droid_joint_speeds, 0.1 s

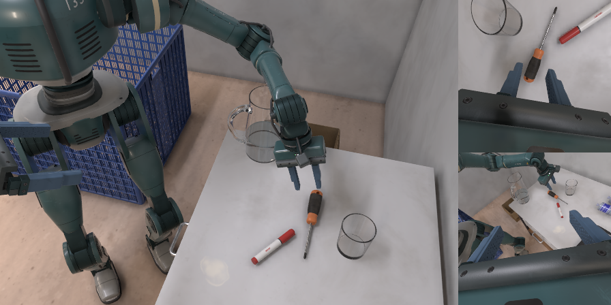R joints 60 32 -29 101 -70 89 -35, 431 -66 469, -13 85 -51, 99 15 0, 110. L joints 15 55 -19 101 -138 80 -19, 470 421 139, 33 14 -94, -59 -75 -31, 40. Torso joints 416. Camera 914 -35 908, -60 32 -73, 48 88 -1

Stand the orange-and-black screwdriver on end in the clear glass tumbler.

[0.00, 0.00, 0.00, 0.01, 0.00, 0.00, 0.00, 0.00, 0.85, -0.80, -0.77, -1.11, -0.65, 0.44, -0.29, 0.64, 0.002]
